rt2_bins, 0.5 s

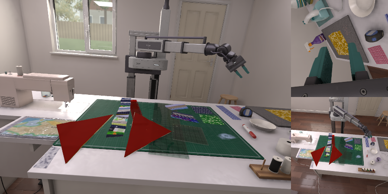R 582 612 1079, 31 66 -69, -29 -62 -73, 30. Base. Camera 1492 26 1187, -95 1 -31, -1 100 7

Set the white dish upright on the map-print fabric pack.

0 128 128 128 128 128 128 175 128 165 128
